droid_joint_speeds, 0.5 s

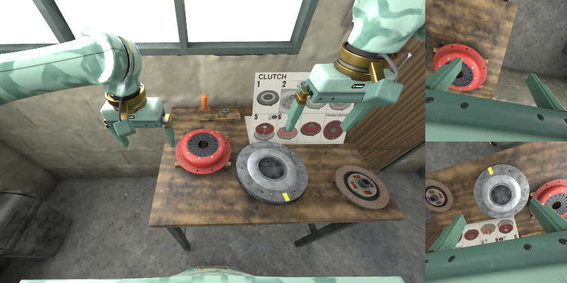R joints 109 54 -85 120 -118 124 -155, 382 -226 347, 0 0 -100, 0 100 0, 110. L joints 96 42 -86 117 131 -115 113, 405 162 266, 0 0 -100, 0 100 0, 110. Torso joints 387. Base. Head 0 50. Camera 127 -1 599, 64 0 -77, -1 -100 0

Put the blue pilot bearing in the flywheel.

[0.08, 0.01, -0.05, 0.02, 0.05, -0.03, 0.03, 0.00, 0.18, 0.01, -0.17, 0.03, -0.01, 0.16, -0.07, 0.00, -0.032, 0.000, 0.000, 0.000, 0.00, 0.00]
